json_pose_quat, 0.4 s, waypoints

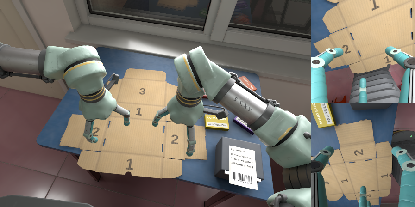R 471 -272 120, -1 0 -100, -78 62 0, 137, tips 0 -77 147, 66 38 148, -66 38 148. L 467 -45 111, 2 0 -100, 18 -98 1, 101, tips 0 62 147, 49 -29 147, -49 -29 147. Base. Camera 194 -214 620, 58 4 -81, 10 -99 2
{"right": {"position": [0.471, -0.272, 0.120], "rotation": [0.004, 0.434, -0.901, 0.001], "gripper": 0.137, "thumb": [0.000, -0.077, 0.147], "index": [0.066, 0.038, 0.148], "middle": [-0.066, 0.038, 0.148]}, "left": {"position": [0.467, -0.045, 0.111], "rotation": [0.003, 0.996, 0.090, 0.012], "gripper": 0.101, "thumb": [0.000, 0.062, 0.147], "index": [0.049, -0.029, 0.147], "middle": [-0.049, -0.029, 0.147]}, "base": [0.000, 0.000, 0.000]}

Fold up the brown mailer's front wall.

{"right": {"position": [0.537, -0.211, 0.046], "rotation": [0.000, 0.710, -0.704, 0.005], "gripper": 0.142, "thumb": [0.000, -0.079, 0.147], "index": [0.068, 0.040, 0.146], "middle": [-0.068, 0.040, 0.146]}, "left": {"position": [0.411, -0.063, 0.070], "rotation": [0.015, 0.980, 0.189, 0.056], "gripper": 0.070, "thumb": [0.000, 0.049, 0.147], "index": [0.033, -0.019, 0.140], "middle": [-0.033, -0.019, 0.140]}}
